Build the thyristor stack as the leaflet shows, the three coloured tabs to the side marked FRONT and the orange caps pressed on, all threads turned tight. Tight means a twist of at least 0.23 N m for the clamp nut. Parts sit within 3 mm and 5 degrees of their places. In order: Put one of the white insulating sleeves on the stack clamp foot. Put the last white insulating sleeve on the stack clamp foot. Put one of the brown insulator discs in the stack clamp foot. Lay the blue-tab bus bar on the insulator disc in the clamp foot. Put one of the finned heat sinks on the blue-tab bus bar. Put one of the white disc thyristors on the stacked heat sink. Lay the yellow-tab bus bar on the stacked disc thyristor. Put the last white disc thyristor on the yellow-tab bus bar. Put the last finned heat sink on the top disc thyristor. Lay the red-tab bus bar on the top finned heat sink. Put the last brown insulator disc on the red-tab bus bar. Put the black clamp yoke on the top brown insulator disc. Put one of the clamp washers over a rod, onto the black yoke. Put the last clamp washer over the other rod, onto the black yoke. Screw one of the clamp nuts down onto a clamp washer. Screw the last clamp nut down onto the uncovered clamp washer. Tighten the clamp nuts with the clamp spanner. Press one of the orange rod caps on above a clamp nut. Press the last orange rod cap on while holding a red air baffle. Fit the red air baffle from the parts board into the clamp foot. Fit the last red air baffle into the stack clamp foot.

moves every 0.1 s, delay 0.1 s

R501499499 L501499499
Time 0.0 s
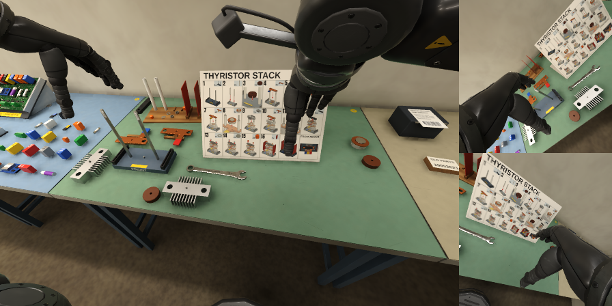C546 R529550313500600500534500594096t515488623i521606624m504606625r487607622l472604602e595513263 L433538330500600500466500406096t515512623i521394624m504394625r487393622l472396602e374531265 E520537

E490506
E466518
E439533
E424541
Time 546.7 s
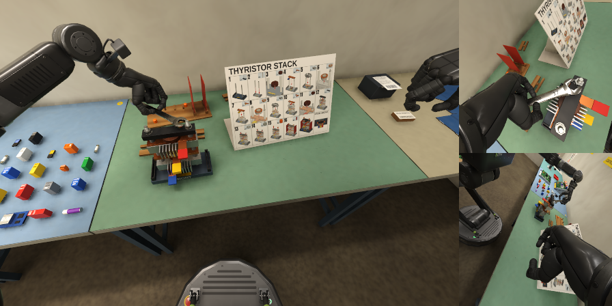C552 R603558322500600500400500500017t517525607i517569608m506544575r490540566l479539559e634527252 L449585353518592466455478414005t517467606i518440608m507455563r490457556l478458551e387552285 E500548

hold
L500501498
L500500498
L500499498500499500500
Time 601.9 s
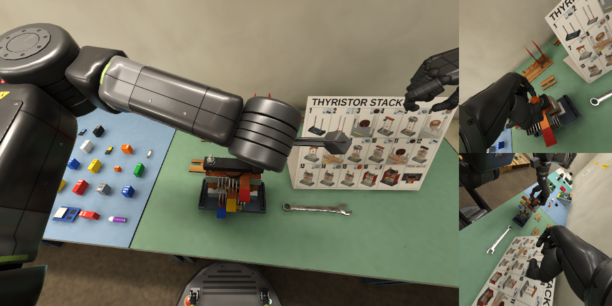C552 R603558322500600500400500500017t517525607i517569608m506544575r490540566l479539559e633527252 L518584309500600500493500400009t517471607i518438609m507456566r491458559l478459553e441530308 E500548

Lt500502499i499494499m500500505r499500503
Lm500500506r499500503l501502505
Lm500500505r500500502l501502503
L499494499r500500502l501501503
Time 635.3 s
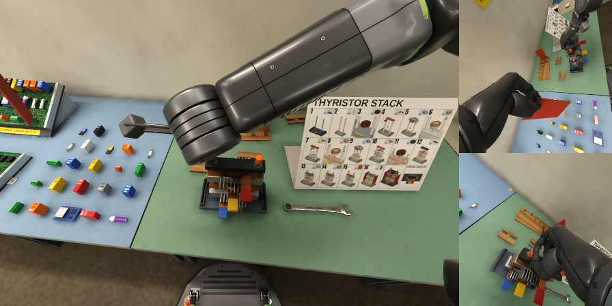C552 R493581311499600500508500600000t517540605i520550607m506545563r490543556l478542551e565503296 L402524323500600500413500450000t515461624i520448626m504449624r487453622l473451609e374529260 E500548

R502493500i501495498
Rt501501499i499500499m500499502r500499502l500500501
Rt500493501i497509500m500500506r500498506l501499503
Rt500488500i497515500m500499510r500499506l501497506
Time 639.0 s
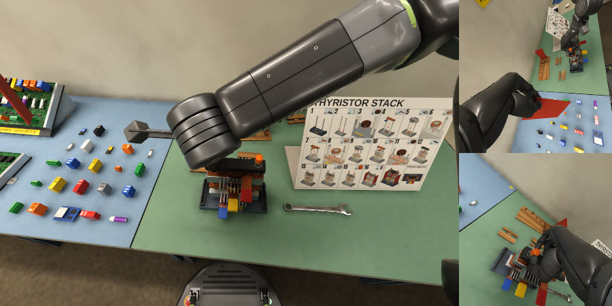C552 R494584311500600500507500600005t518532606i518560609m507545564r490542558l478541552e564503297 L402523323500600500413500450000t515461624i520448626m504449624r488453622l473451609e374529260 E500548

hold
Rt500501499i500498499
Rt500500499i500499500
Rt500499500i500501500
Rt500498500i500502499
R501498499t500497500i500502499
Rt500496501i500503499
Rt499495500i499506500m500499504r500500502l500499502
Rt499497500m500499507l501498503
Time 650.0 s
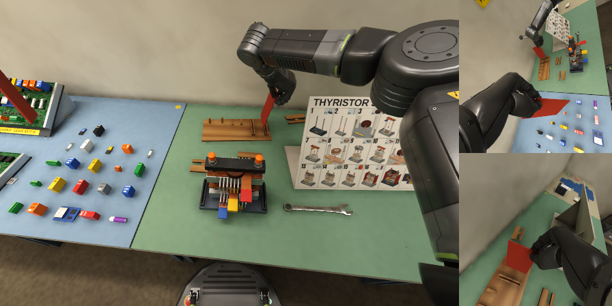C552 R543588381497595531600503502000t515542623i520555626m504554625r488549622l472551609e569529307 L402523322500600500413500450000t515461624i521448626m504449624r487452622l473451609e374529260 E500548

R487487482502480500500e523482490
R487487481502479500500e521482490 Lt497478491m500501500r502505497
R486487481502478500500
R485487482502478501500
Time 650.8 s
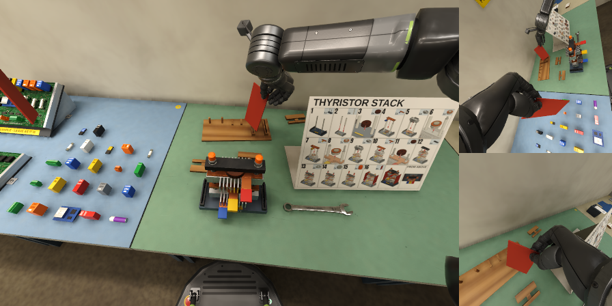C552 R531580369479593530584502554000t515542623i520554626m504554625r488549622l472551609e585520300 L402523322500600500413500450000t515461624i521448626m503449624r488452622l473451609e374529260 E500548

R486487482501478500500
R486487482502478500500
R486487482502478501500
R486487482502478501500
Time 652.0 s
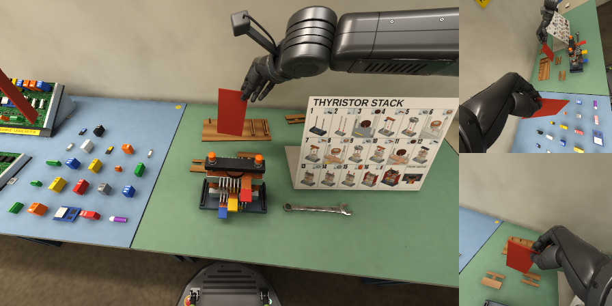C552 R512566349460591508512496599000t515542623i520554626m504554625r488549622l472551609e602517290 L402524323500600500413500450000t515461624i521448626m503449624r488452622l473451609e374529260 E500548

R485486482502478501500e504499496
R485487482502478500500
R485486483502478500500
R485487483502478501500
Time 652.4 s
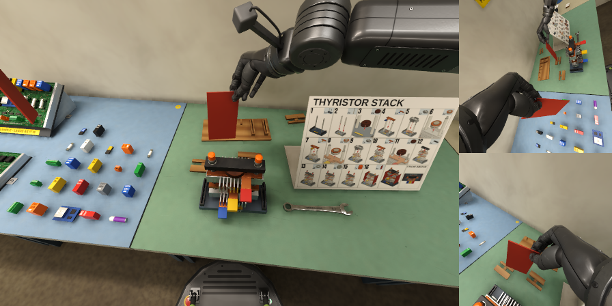C552 R506561342459591499483494598000t515542623i520554626m504554625r488549622l472551609e604517289 L402523322500600500413500450000t515461624i521448626m503449624r488452622l473451609e374529260 E500548

R485487483502478501500 Lt498477490m501502499r501504497
R485487482502478501500t502522490i499483492
R484487482502478501500
R484488482502478501500
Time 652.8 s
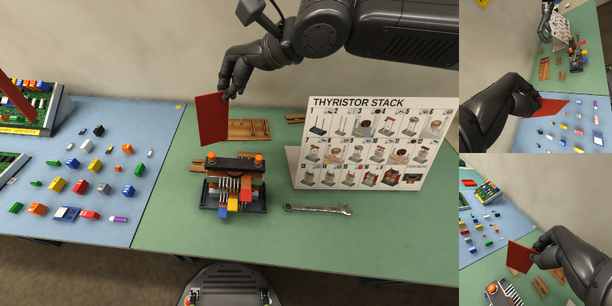C552 R499556334460591488452491587000t514542623i517554625m504553625r488549622l472551609e604519290 L402523323500600500413500450000t515461624i521448626m504449624r488452621l473451609e374529260 E500548

R485489483502478501500e491507509
R485490483502478500500
R486493484502478500500i503482492 Lm500503498r500503498
R485495483502478501500
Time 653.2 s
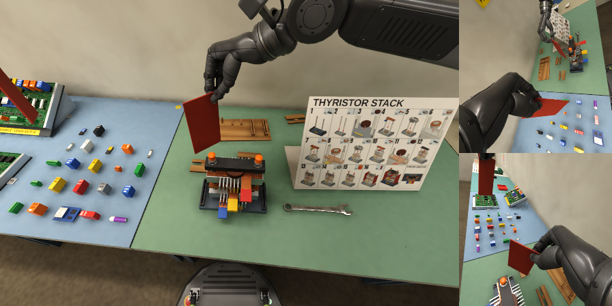C552 R493553328465591479429489570000t514542623i518554625m504553625r488549622l472551609e601523294 L402524323500600500413500450000t515461624i521448626m504449624r488452621l473451609e374529260 E500548

R486499484502478501500
R487502485502478501500t501522490i497486494m500491495
R488508486502477501500i495489495
R488513487502478501500
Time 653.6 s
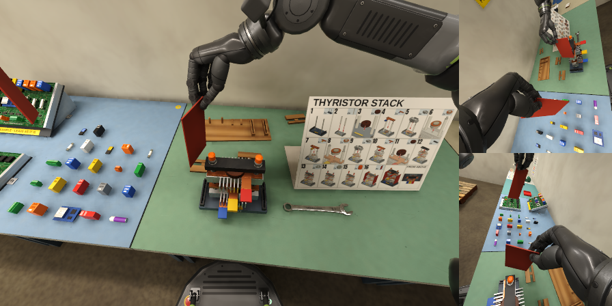C552 R487554322471592472412486546000t514541624i523553625m503555625r488549622l472551609e595530299 L402524323500600500413500450000t515461624i521448626m504449624r487451621l473451609e374529260 E500548

R490522488502479501500t503523490i497486494e482522513
R492531490502480500500e484524511
R495544493501481500500i499484493e486531510
R498549497501484501500e488535508
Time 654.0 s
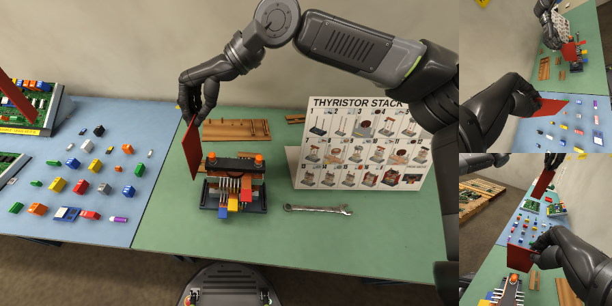C552 R484563319478592468404486523000t514541624i523553625m503554625r488549622l472551609e591537303 L402524323500600500413500450000t515461624i521448626m504449624r487451621l473451609e374529260 E500548

R500546498501487501500
R501536499501490500500
R501525499501493500500
R501516499501496500500
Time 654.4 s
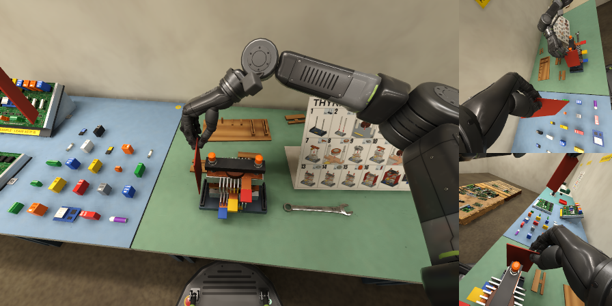C552 R484581318484592465401485506000t514541624i524553625m503554625r488549622l472551609e586550305 L402524323500600500413500450000t515461624i521448626m504449624r487451621l473451609e374529260 E500548

R501507499
hold
R501499499 Lr501502499
Rt504523489i496486493
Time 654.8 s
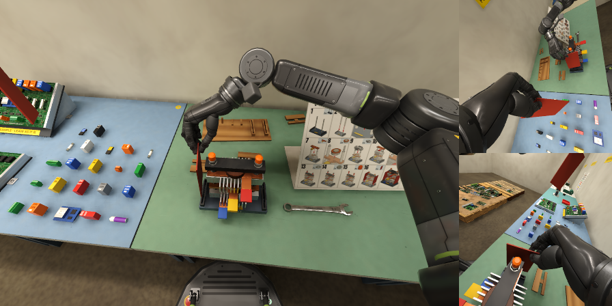C552 R484583318484593466401485505000t514541624i524553625m503554625r488549622l472551609e586552305 L402524323500600500413500450000t515461624i521448626m504449624r487451621l473451609e374529260 E500548

hold
hold
hold
R501502500498502499500t505522490i500483492
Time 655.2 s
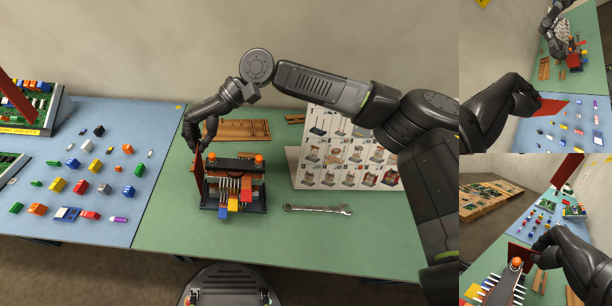C552 R484583319484593466401485505000t514542623i520554625m503554625r488549622l472551609e586552305 L402524323500600500413500450000t515461624i521448626m504449624r487451621l473451609e374529260 E500548

R501505502496505498500
R501508503495507497500
R501508503496507497500
R501511502496506498500
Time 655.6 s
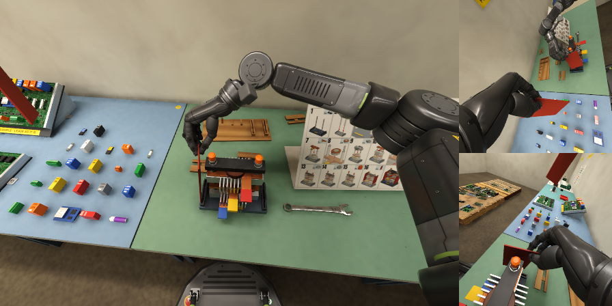C552 R484586319484591463401488511000t517541624i528551624m503555625r488549622l472551609e586552305 L402524323500600500413500450000t515461624i521448626m504449624r487451621l473451609e374529260 E500548

R501513501497505499500t501524489m502489494
R501513500e500503500
R501509499
R501504499i492485492
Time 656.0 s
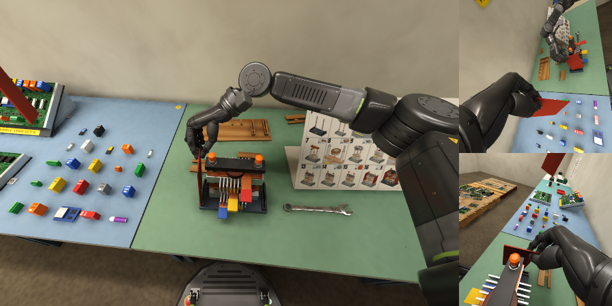C552 R484591320484590460402490517000t517541624i528551624m504555625r488549622l472551609e586554305 L402524323500600500413500450000t515461624i521448626m504449624r487451621l473451609e374529260 E500548

R501501499
hold
Rt505523490i501485494m500492496
hold
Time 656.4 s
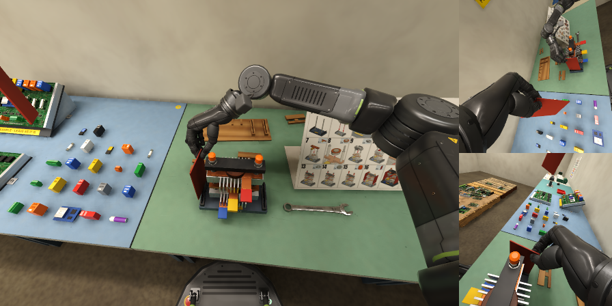C552 R484592320484590460402490517000t514541624i518554625m504553624r488549622l472551609e587554305 L402524322500600500413500450000t515461624i521448626m504449624r487451621l473451609e374529260 E500548

hold
Ri499483492
hold
hold
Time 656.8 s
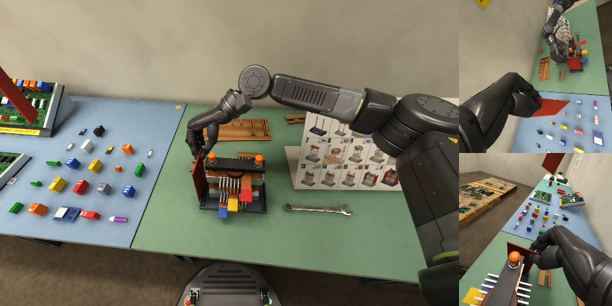C552 R484591320484590460402490517000t517540624i526552625m503553625r488549622l472551609e587554305 L402524322500600500413500450000t515461624i521448626m504449624r487451621l473451609e374529260 E500548

R501499499499497500500t501525488i492484491m501490495
R501499499499495500500
R500499499499493500500
R500499499499493500500i496485493m502488494
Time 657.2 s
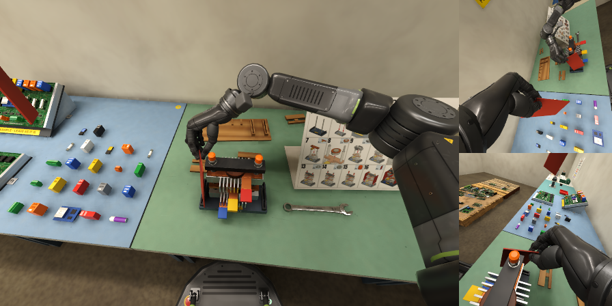C552 R484592320485590459401490513000t516541624i522552624m502555625r488549622l472551609e585554305 L402524323500600500413500450000t515461624i521448626m504449624r487451621l473451609e374529260 E500548

R500500499498493501500
R501500499498494501500
Rt502523490i493483491
hold
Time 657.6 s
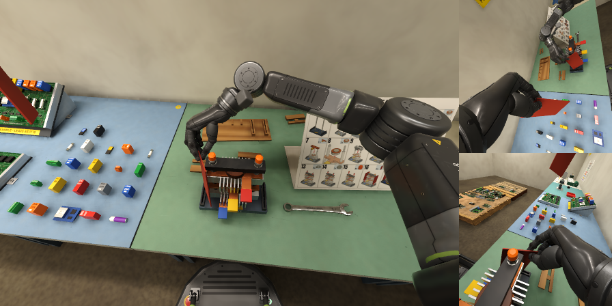C552 R484592320489589456401490505000t517541624i526551625m502554625r488549622l472551609e582556306 L402524322500600500413500450000t515461624i521448626m504449624r487451621l473451609e374529260 E500548

hold
Ri498484492
Rt502524489i499485493m503489494
Rt501524489i501487494
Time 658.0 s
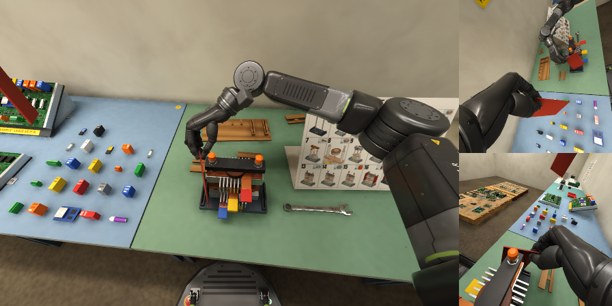C552 R484592320489589456401490505000t518541624i516553625m504549623r488549622l472551609e582556306 L402524322500600500413500450000t515461624i521448626m504449624r487451621l473451609e374529260 E500548

Ri503487495m501496498
Rt498525488i501485493m500499499
Ri499484492
Rt497524489m500496498 Lt499477489m500503499r500502499
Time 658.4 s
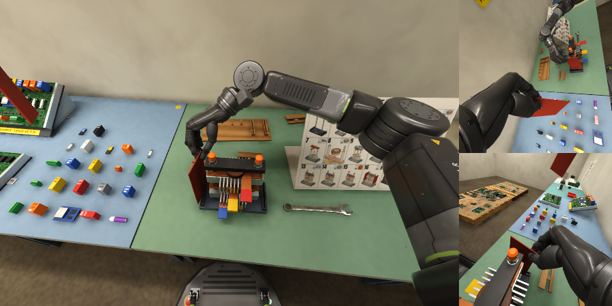C552 R484592320489589456401490505000t518541624i520554625m505552624r488549622l472551609e582556306 L402524322500600500413500450000t515461624i521448626m504449624r487451621l473451609e374529260 E500548

hold
R501499499501498500500i503485494
R500499499501496501500
R500499499502494502500
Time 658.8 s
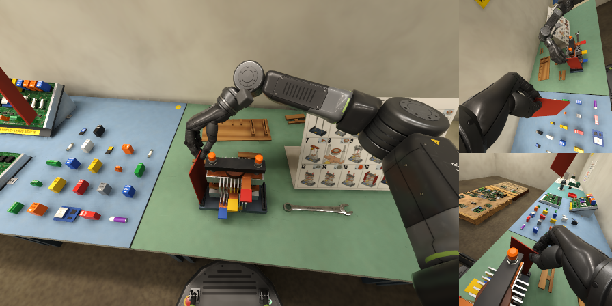C552 R484592320489589456401490503000t517542624i518554625m504552624r488549622l472551609e582556306 L402524322500600500413500450000t515460624i521448626m504448624r487450622l473451609e374529260 E500548

R500499500502493502500t497522489i500483492m501494497
R501499500503492502500
R500499499502492502500
R500499499502493502500i503485494
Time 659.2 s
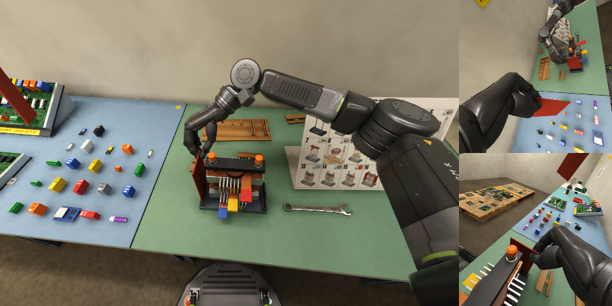C552 R484592320491590458401487493000t516541624i516554625m505552624r488549622l472551609e579557307 L402524322500600500413500450000t515460624i521448626m504448624r487450622l473451609e374529260 E500548

R500498500502493502500
R501498500502495501500
Rt497522490i502484493m500495498
hold
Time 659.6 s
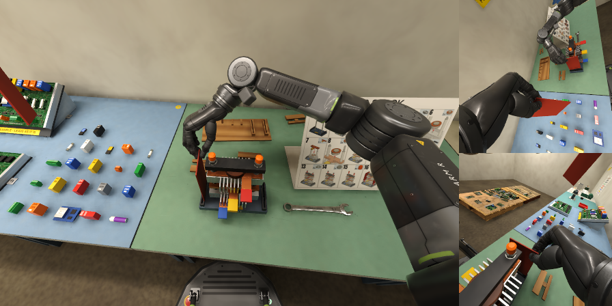C552 R483592320493591459402485485000t516542623i518554625m505552624r488549622l472551609e577558307 L402524322500600500413500450000t515460624i521448626m504448624r487450622l473451609e374529260 E500548

hold
hold
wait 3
R502499499499502501500t496522489i503483492
R502499499498503502500
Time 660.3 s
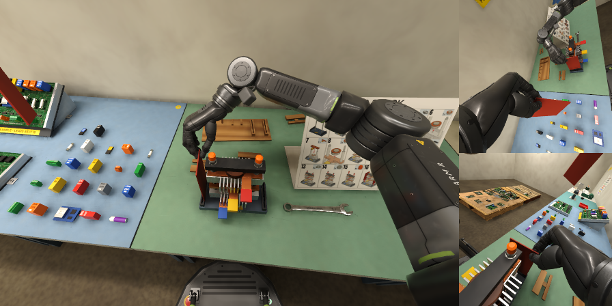C552 R483592320493591459402486485000t516541624i517554625m505552624r488549622l472551609e577558307 L402524322500600500413500450000t515460624i521448626m504448624r487450622l473451609e374529260 E500548

R502499499497505502500
R502499499497505502500
Ri498486494m500491496 Lt499478490
hold
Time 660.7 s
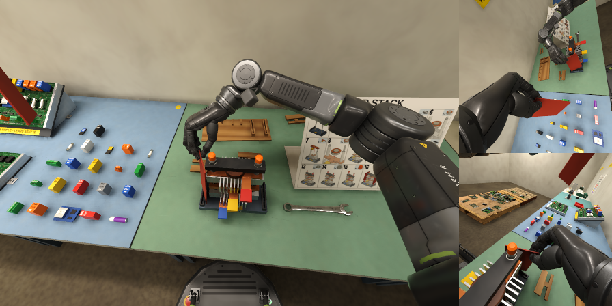C552 R484592320488589457402483492000t514541623i522552624m505555625r488549622l472551609e579560307 L402524322500600500413500450000t515460624i521448626m504448624r487450622l473451609e374529260 E500548

hold
hold
Rt499523490m500490495
hold
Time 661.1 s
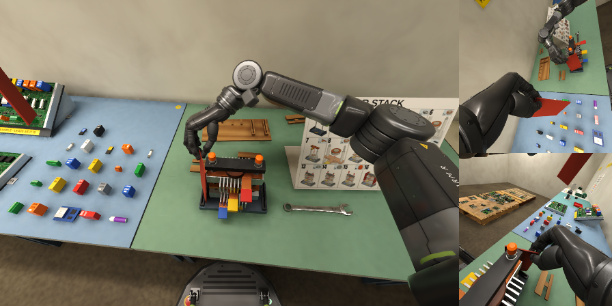C552 R484592320488589457402483492000t514541624i523552625m505555626r488549622l472551609e579560307 L402524322500600500413500450000t515460624i521448626m504448624r487450622l473451609e374529260 E500548

hold
R501498499500503499500t500524489
R501498499500505499500e506494499
R501498499501507498500
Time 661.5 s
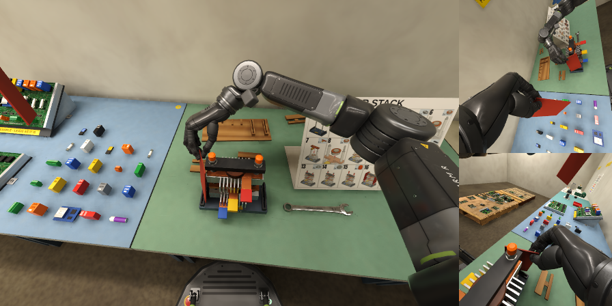C552 R484592320487589457402483494000t514540624i523552625m504555625r488549622l472551609e580560306 L402524322500600500413500450000t515460624i521448626m504448624r487450622l473451609e374529260 E500548

R501499499501508498500
R501498499501508498500
R502499498500508498500t501524489
R501499498501507498500
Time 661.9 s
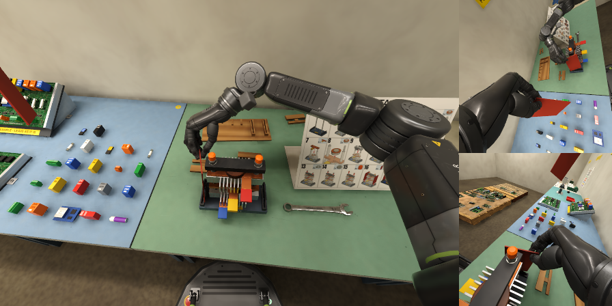C552 R483592320485590459401486505000t514541624i523552625m504555625r488549622l472551609e583557306 L402524322500600500413500450000t515460624i521448626m504448624r487450622l473451609e374529260 E500548

R501499499501507498500
R501498499501507498500
R501498498500508498500
R501499499501508498500t502524489i497486493
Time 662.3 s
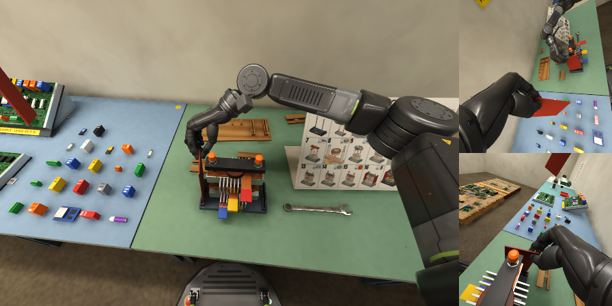C552 R483592320484591461402489515000t514540624i523552625m504555625r488549622l472551609e586554305 L402524322500600500413500450000t515460624i521448626m504448624r487450622l473451609e374529260 E500548

R501499499501508498500
R501499499501507498500
R501499498500506498500
R501499498500504499500t503525489i494487493
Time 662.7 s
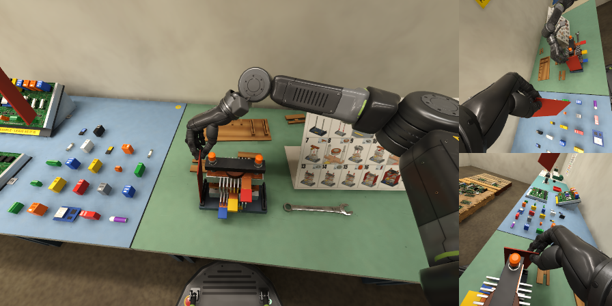C552 R483592320483592464403491523000t514540624i526550624m504555625r488549622l472551609e587552305 L402524322500600500413500450000t515460624i521448626m504448624r487450622l473451609e374529260 E500548

R501498499 Lt498479491i499517492m500504498
Ri493486492m500489494
Rt504526488
Li502520490
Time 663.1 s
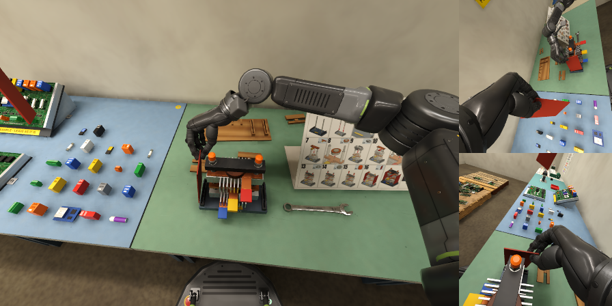C552 R483592320483592464404492526000t513540624i523550624m504555625r488549622l472551609e588551305 L402524323500600500413500450000t513461624i517448625m503449624r487450621l473451609e374529260 E500548

Rt506526488i498488494
Rt507526488i500489495
Lt500478490i500517492
Lt500477490i499515493
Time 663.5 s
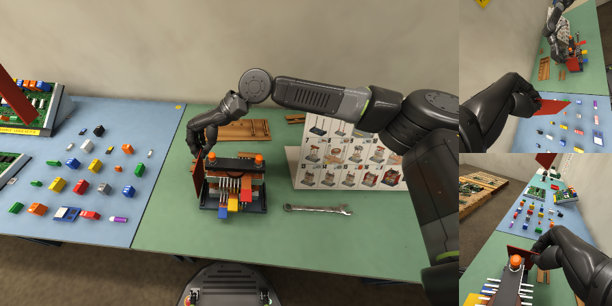C552 R483592320483592464404492526000t513541624i520552624m503554625r488549622l472551609e588551305 L402524323500600500413500450000t514461624i520449625m503449624r487449622l473451609e374529260 E500548

Rt507525489i499486494
hold
R501499499499499500500 Lt500477490i497513495m501504498
R501499499498498499500 Li497511495
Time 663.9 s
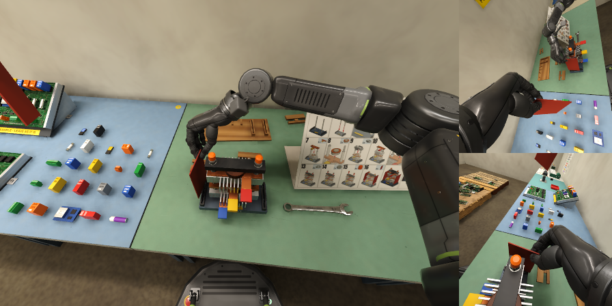C552 R483592320483592464404492525000t514541624i519553625m503553624r488549622l472551609e588551305 L402524322500600500413500450000t514462624i523450625m503449624r486449622l473451609e374529260 E500548

R501499500497497499500
R500499500496496498500 Li499516493
R500499499496496498500
R500499499496496498500 Lt501478490i497513494
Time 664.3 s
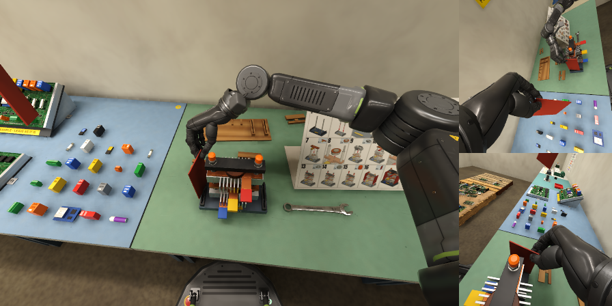C552 R483592320486590459402495522000t514541624i518554625m503552624r488549622l472551609e586552305 L402524323500600500413500450000t515461624i524449626m504448624r487449622l473451609e374529260 E500548

R501499500496496499500 Li496510495
R501499499496496499500e491499503
R501499499497497499500 Li498514494
Rm501492496 Lt501479491i498516493
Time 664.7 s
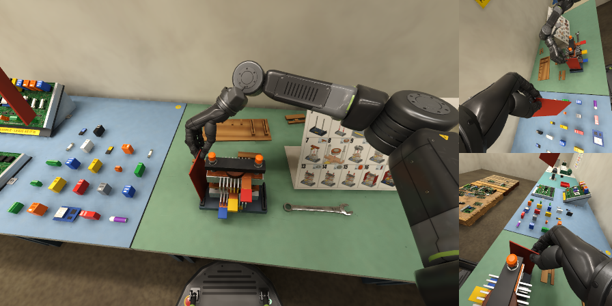C552 R483592320491588454401498517000t514541624i518554625m503552624r488549622l472551609e582552307 L402523322500600500413500450000t515460623i523448626m504448624r487450622l473451609e374529260 E500548

hold
Lt500478491i495510496m500505497r501504498
Lt500476490i493504498r502506498
Lt501476490i494506497
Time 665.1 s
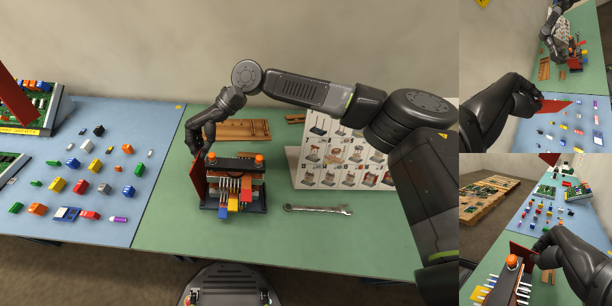C552 R483592320491588453401498516000t514541624i518554625m503552624r488549622l472551609e582552307 L402523322500600500413500450000t515461624i523448626m503449624r487450622l473451609e374529260 E500548

Li496516494m501505498r501504499
Lt501479491i497521491r500502499
hold
Lt501478491i500523490m501506498
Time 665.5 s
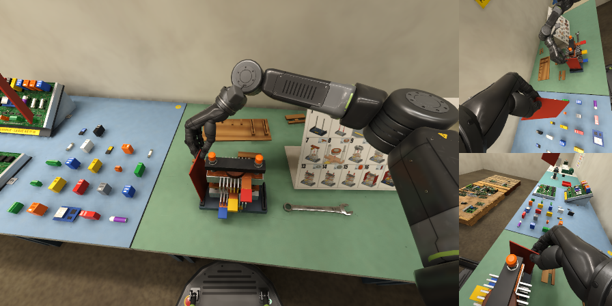C552 R483592320491588453401498516000t514541624i518554625m503552624r488549622l472551609e582552307 L402523322500600500413500450000t515460624i521447626m504449624r487452621l473451609e374529260 E500548

Rt505524489m502493497 Li498518492m500506497
R501499499500499501500
R501499499500494504500
R501500499499489506500 Lt502476490i500520491m501505498
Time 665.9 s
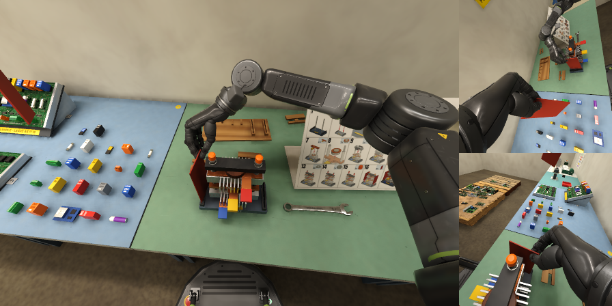C552 R483592320491588453401497514000t515541624i518554625m505553625r488549622l472551609e582553307 L402523322500600500413500450000t514461624i518448626m503450624r487451621l473451609e374529260 E500548

R501501499499487507500
R502501499499489506500t504524489m500494497
R502502499500493504500 Li498518492m501505497
R501504499 Li498516493
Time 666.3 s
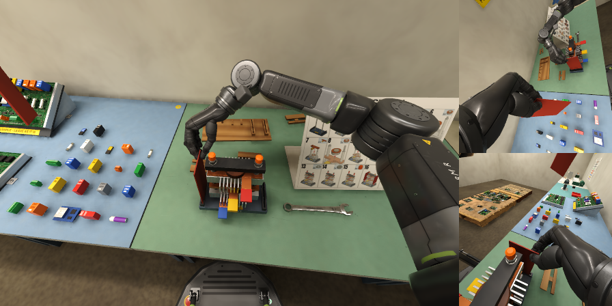C552 R484592320491587451401489499000t515541624i518554625m505553624r488549622l472551609e579558307 L402523322500600500413500450000t515462624i522449626m504449625r487451622l473451609e374529260 E500548

R501506498501499500500
R501507497502500500500 Li498518492m500506497
R502507498 Li501522490
hold
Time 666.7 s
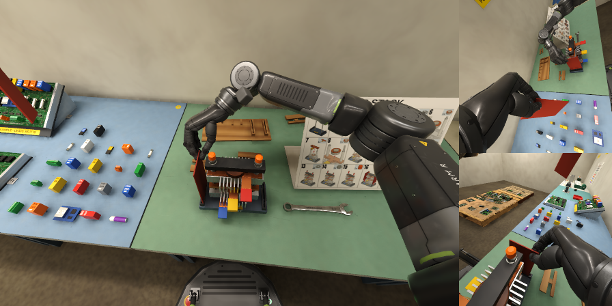C552 R483593320490587453401488498000t516542623i518554625m505553624r488549622l472551609e579559307 L402523323500600500413500450000t514461624i521449626m504450624r487451621l473451609e374529260 E500548

Li498518492m501505497
Li498515493
Rt501523489
hold
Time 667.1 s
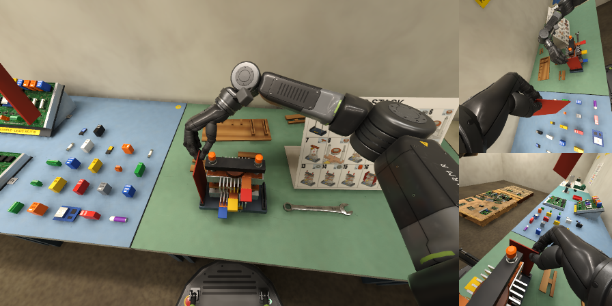C552 R483593320490587453401488498000t516542623i518554625m505553624r488549622l472551609e579559307 L402524323500600500413500450000t514462624i521449626m504449624r487450622l473451609e374529260 E500548

Lt503475489i499518492
Rt501522490i502483492 Li500520491r500502499
hold
Li498517492
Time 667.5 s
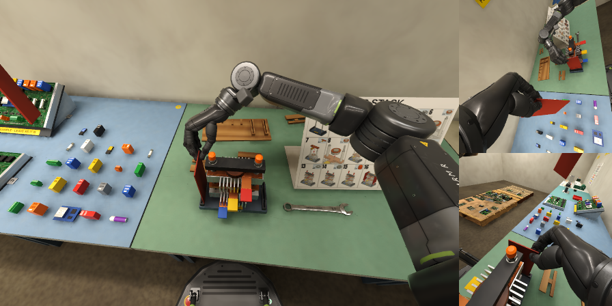C552 R483593320490588453401488498000t518542623i527553625m505555625r488549622l472551609e579559307 L402523323500600500413500450000t515461624i521449626m504449624r487451622l473451609e374529260 E500548

Rt498522489m499490495
R502501498
R502498498 Li499519491r501502500
R501494498i491483492
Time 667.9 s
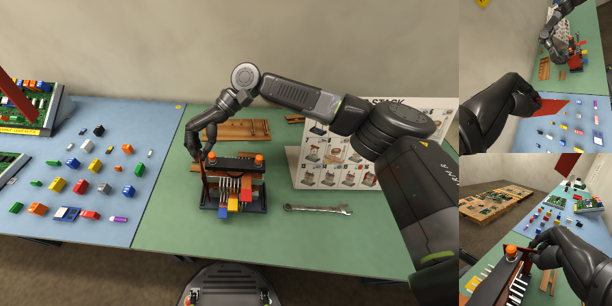C552 R484593320491588453401489499000t519542623i529552625m503553625r488549622l472551609e579559307 L402523323500600500413500450000t514461624i520448626m504449624r487451622l473451609e374529260 E500548

R501492499
R501492499 Li497516493m500506497r501504498
Rt499521491i501484493m502490495
Li496513494r501505498
